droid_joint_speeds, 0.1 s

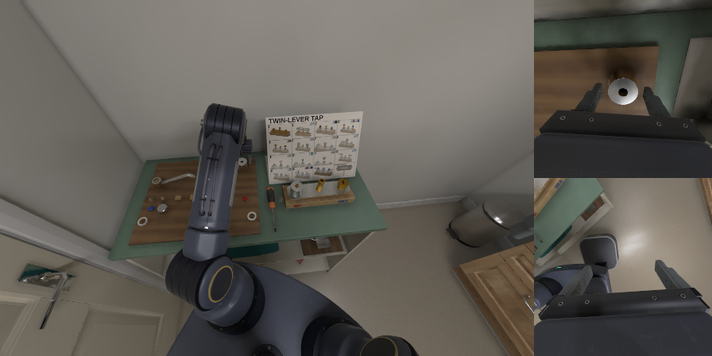R joints 28 -6 23 82 -18 101 -9, 331 -350 1287, 0 0 -100, 0 -100 0, 110. L joints 3 55 -37 66 13 57 -7, 563 415 912, 0 0 -100, 39 -92 0, 72. Torso joints 577. Base. Head 25 52. Camera 41 32 1584, 56 27 -79, 43 -90 0

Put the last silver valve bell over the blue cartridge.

[0.00, 0.00, 0.00, 0.00, 0.00, 0.00, 0.00, 0.00, 0.06, 0.08, 0.04, 0.00, 0.02, -0.10, -0.02, 0.35, 0.000, 0.000, 0.000, 0.00, 0.00, 0.00]
